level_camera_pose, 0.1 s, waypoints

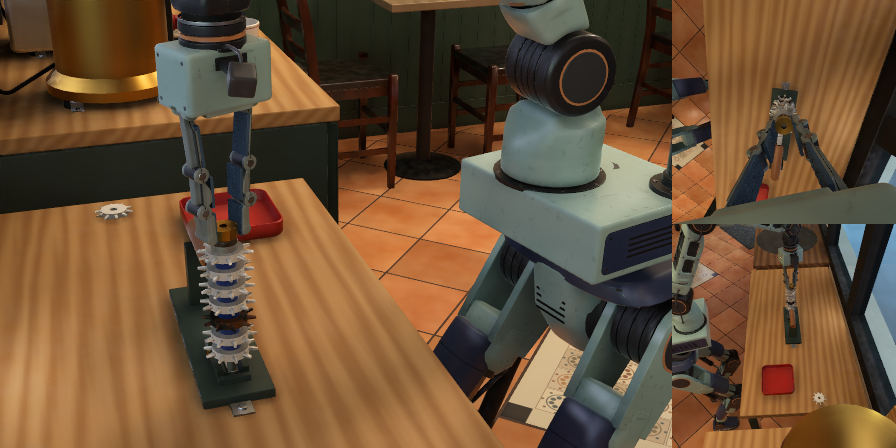R -118 388 853, -1 100 0, -77 0 -64, 27. Base. Camera 592, 0 42 91, 100 0 0
R471597463499600500423500436027 B500500500

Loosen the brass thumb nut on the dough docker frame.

R471597463500600500478500403000 B501500500
